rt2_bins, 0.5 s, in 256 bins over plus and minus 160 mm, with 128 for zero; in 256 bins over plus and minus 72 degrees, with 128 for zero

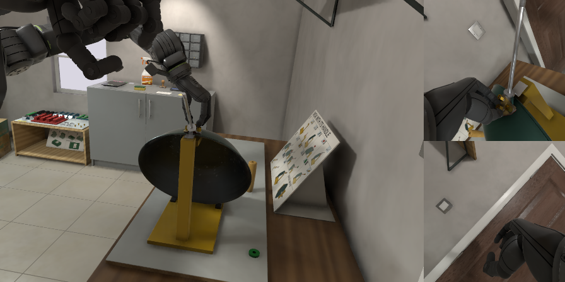R 602 -278 510, 64 0 -77, 77 0 64, 11, tips 14 23 91, 14 56 92, 5 36 62, -8 34 55, -17 33 50. L 565 215 314, 0 0 -100, -99 16 0, 3, tips 12 -32 105, 17 -49 106, 4 -45 105, -10 -42 102, -23 -43 92. Base. Camera 701 -532 538, -11 94 -33, 99 15 8

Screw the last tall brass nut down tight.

0 128 128 128 128 128 128 221 128 128 128 128 128 128 128 128 128 128 128 128 128 128 128 128 128 128 128 128 116 255 128 130 128 128 127 129 128 128 128 128 128 128 128 128 128 128 128 128
